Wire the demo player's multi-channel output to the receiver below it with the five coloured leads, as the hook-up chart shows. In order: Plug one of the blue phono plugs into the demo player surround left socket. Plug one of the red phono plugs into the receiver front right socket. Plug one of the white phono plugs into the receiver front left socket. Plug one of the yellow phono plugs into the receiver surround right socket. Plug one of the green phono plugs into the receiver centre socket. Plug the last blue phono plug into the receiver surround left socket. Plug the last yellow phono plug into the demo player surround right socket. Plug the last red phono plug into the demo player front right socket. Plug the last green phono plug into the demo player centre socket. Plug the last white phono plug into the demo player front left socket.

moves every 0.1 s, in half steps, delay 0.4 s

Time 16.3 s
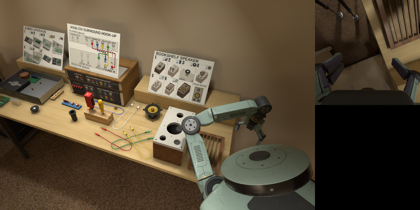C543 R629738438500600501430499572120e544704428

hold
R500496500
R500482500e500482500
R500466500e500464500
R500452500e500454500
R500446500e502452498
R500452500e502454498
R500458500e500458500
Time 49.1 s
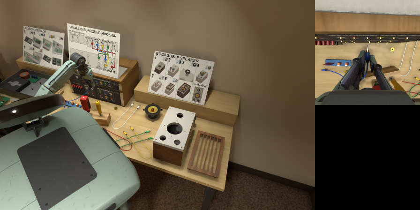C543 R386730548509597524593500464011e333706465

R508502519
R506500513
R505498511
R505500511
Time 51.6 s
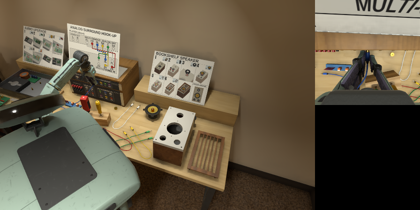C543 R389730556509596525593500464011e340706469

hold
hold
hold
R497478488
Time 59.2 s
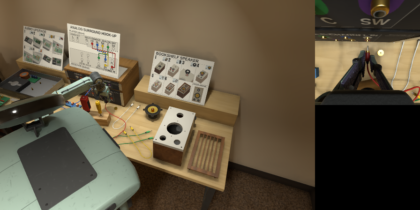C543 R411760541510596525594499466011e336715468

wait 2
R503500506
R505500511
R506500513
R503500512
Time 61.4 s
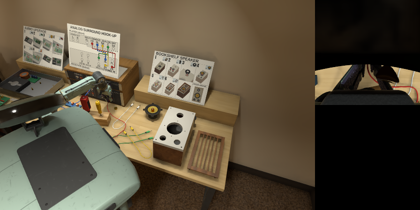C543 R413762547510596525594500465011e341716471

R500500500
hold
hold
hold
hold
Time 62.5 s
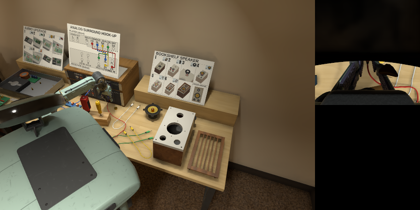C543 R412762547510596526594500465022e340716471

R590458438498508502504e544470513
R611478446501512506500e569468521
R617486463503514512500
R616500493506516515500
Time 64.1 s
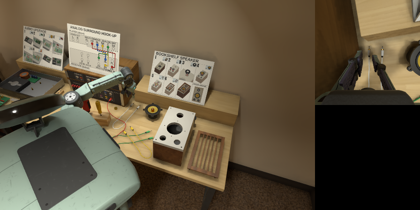C543 R454752546501596529586514450026e379706478

Re504442483
Re508444483
R500500500e514444480
Re516448480
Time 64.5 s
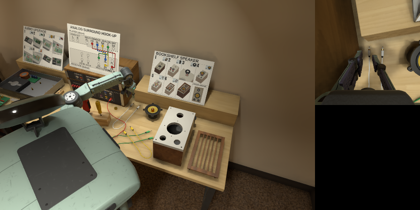C543 R454753547502596529586514450026e379705478

Re518452478
Re522454477
Re518468484
hold
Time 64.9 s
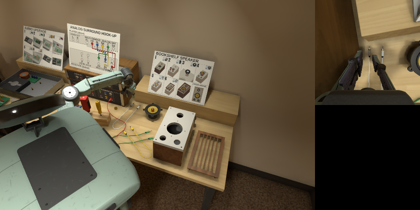C543 R454752547501596529586514450026e381693474

hold
hold
R498520500
R498544500e488532517
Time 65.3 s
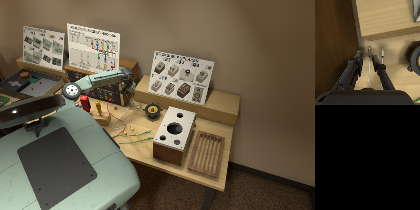C543 R454752547502596529586514450026e385684470

R496570502e479558528
R496580502e477570531
R496574502e482558522
R500562500
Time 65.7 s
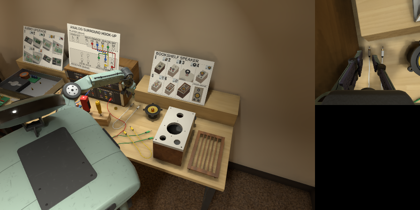C543 R454754547502596529586514450026e385684470

R500544500
R500530500
R498516500
hold
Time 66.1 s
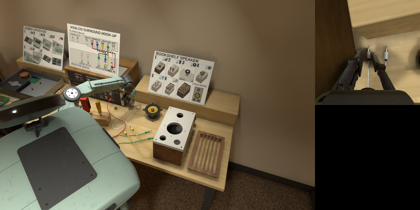C543 R453769547501596529586514450026e381696476

hold
R500504498500500500474
hold
hold
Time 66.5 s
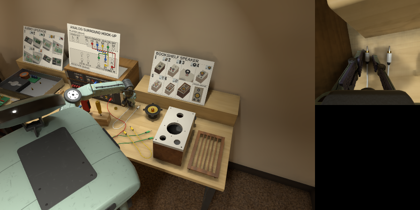C543 R453776547502596529586514450026e380700477

hold
hold
hold
hold
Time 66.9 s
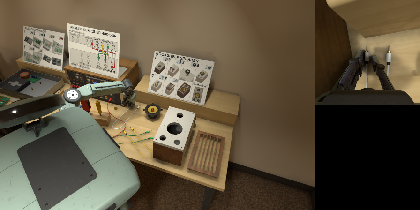C543 R453776547502596530586513450019e380700477

hold
hold
hold
R500480498
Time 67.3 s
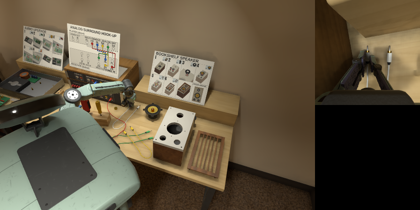C543 R453776547502596530586514450011e380700477

R499454492e499474494
R498426482e487466489
R494412466e471476493
R484414443e447496498
R472420427498498500500e431508498
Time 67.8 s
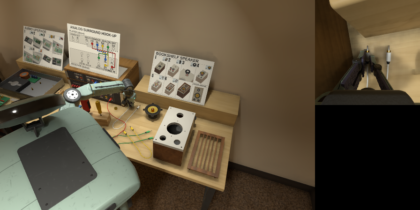C543 R453774547502596529586514450011e380700477

R454426427496494496500e421506493
R435432439495488492500e412506488
R412448471492482487500
R396464505490480485500
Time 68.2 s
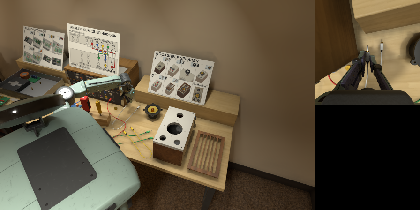C543 R451756537502595530586514450011e373695475

R391480530491482487500
R398492541495488492500e435512477
R405502549e449510479
R419508547500498500500e460510482
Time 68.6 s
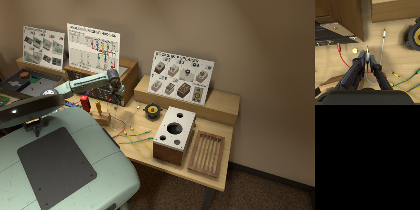C543 R436743527506596528591506459011e354696472

R446528538
R477544525
R496548515502500500500
R501538508
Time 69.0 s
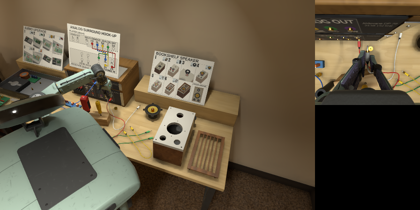C543 R415741536509596525594500465011e340698467

R500522502
hold
hold
hold
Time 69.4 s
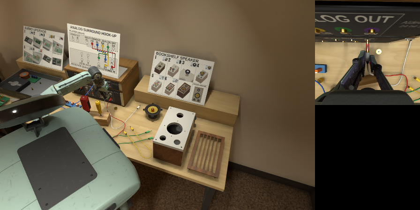C543 R410750541510596526594500465011e337703466

R503500506
R505500511
R507500511
R505500511
R505500511
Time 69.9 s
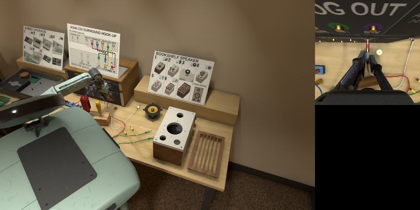C543 R410752541510596526594500465011e336705467

R506500513
R506500515
R508500517
R508500517
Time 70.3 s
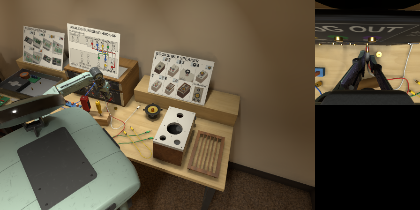C543 R411752543510596526594500465011e338705468

R508500519
hold
hold
hold
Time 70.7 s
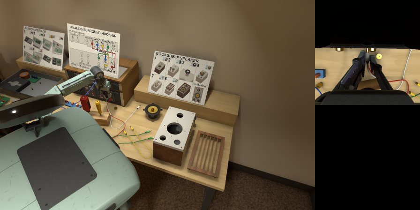C543 R412752546509596525594500465011e341706469

R502500504
R500500498e491492495
R500500496
hold
hold
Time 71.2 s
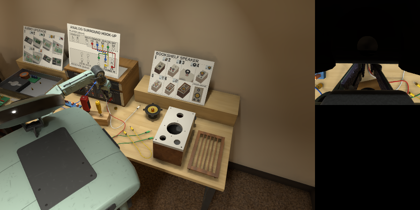C543 R413752547509597524594500465011e342706470

R502500500498500500511
hold
R502500500500500500500
hold
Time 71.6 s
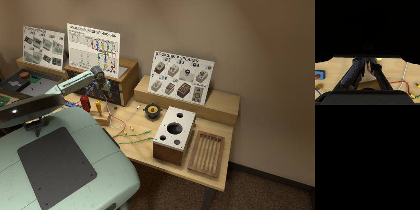C543 R413752547510596526594500465011e341705469

hold
hold
hold
R497480494
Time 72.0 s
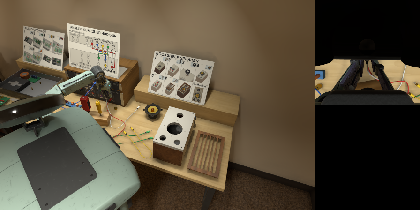C543 R413752547510596525594500465022e342705470

R496456484
R507436469504496496500
R523430455505490491500e484462480
R552450442508480483500e482474482
R579476431511474475503e485486488
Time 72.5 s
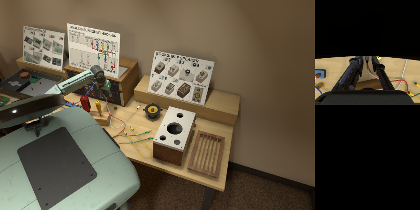C543 R412749546510596526594500465022e341704469

R588502424509468475500e497490494
R589510418504464481500e518482502
R587520412499460488500e540480512
R579526411495458492500e557502528
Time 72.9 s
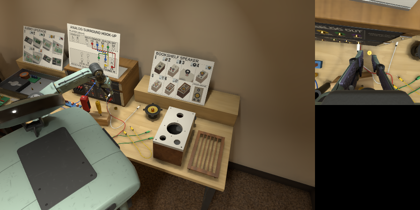C543 R420737535515593532597493475022e338698466

R573532411491454495500
R571536412490454499500
R567546412488454503500
R557556417487456508500e599494519
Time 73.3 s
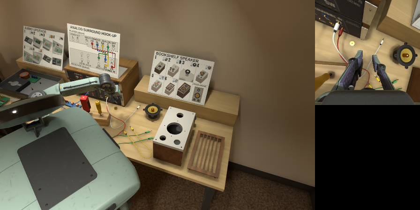C543 R439740518516590540598482501025e342694466

R542568427483460512500
R531572436481468514500
R519564454481478514500
R511548469485484512500
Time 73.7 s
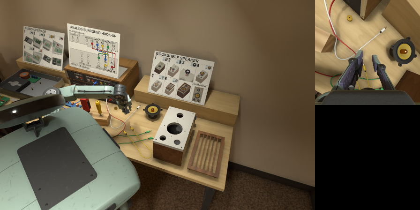C543 R453748500503593537592483535025e358694472

R504526485
hold
hold
hold
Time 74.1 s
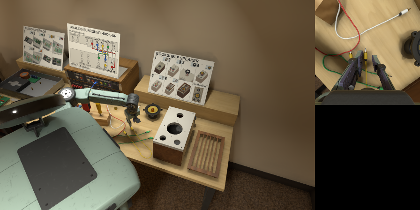C543 R459762488487596524584498555025e376698476

R498518500e498500500
R496536500
R496544500
R498542502
R500534500
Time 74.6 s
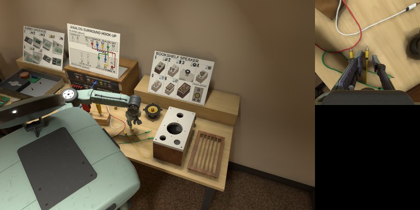C543 R460764487485596522583500556025e379700477

R500528500
hold
R500504500
hold
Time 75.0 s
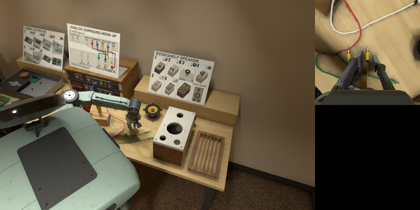C543 R459772487485597522583500556025e378703478

hold
R500504500500500500475
hold
hold
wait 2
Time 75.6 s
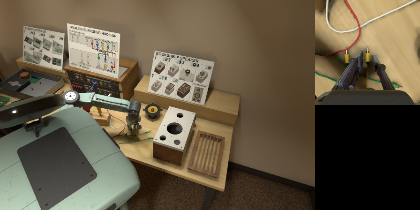C543 R459775487485597522583500556025e378705478

hold
hold
hold
hold
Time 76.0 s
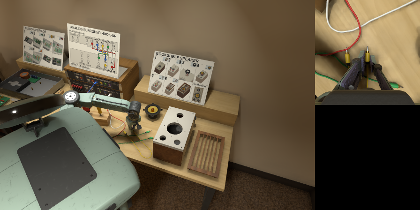C543 R459776487485597521583500556012e379705478

hold
R502478502
R502450502500500498500e495470492
R504418498501502494500
R507396491505504489500
R514380484510508481500e468446481
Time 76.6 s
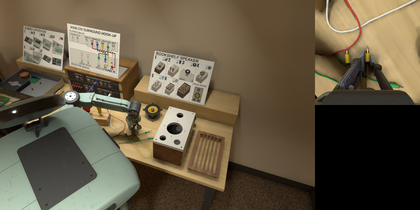C543 R459776487485597521583500556011e379705478

R521372475515512470500e460454482
R525370471518514466500e459486492
R525370471518514464500
R525368473518516466500
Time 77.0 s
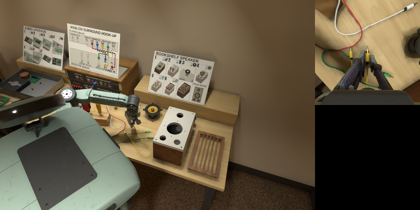C543 R460760486490597523583496555011e376698476

R525364473519518470500
R523360471517520472500e493490495
R519364474515522474500e502500500
R516362478513522472500
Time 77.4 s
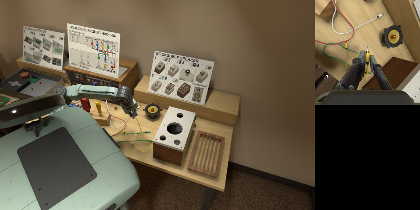C543 R465733481515592535584469545011e368692473

R514360480513524470500
R514360482512524466500
R514366484510524467500
R513378487511522469500
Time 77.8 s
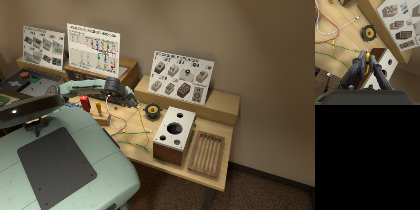C543 R470704475539582542581448527011e365689471

R511388487511518471500e500494498
R509402489511516473500e500492496
R507416491510514477500
R507424493508512477500
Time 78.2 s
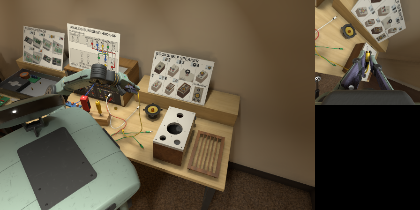C543 R472675471562567540570429509011e365687471

R505430493506510477500
R505430493506510477500
R503436494506510479500
R502462496504508485500
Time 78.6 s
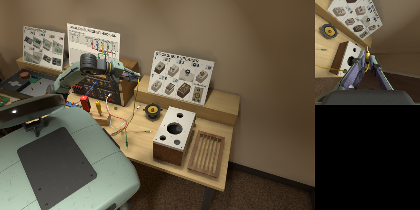C543 R474653468578551536556417495011e366685470

hold
R500498500
hold
hold
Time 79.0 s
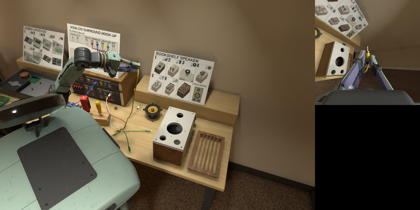C543 R475639467587537532542410488011e368686470

hold
hold
R504476502503500494500
R508450501508502485500
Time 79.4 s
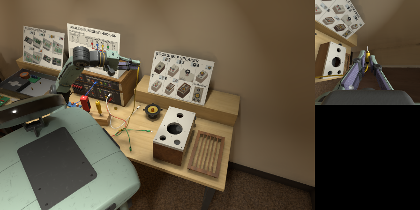C543 R475637466589534530539409486011e368686471

R510428499511502477500
R510418501513502472500
R512410501515502470500e509488495
R512410501515502470500e513488494
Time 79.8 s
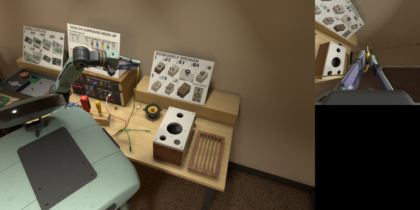C543 R475635467590532531538409485011e368686471

R510424501513502474500
R506444501510500481500
R504470502507500489500
R502488500
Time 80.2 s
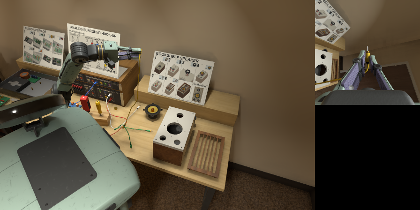C543 R478619467594513531521405476011e371684470

R500498500500500498500
hold
hold
hold
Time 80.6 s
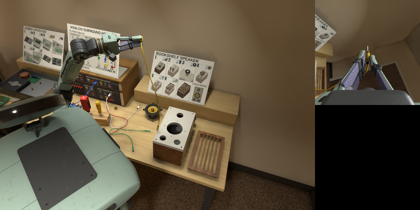C543 R479606467595498531508405468011e374682469

hold
hold
hold
R500528502501496512500
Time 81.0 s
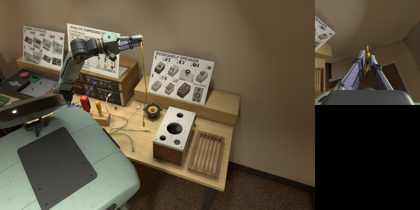C543 R479606467595497531507405468011e374682469

R500556504500492522500
R501566506499490526500
R503560506499490526500
R501560506501490526500e508498501
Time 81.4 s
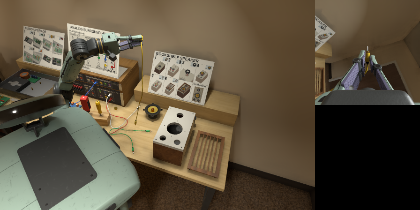C543 R479606467595497531507405468011e374682469

R499566506501490528500e513504505
R495578513499490530500
R492590519498488536500
R485596524496486539500e509512505
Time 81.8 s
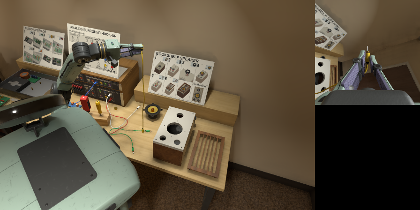C543 R480618468592513537525408469011e372681469

R479602530494486541500e511518509
R476606537494486541500
R470604540496486539500
R466600540498486534500
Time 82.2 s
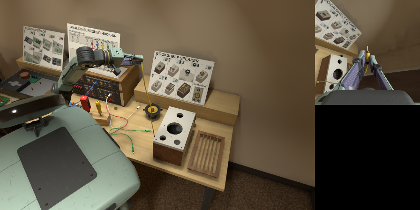C543 R479635470584532544547416472011e372682469

R463600546498488534500e466506500
R457596551496490533500e462506498
R450596558493490531500e464516502
R447592562491492529500
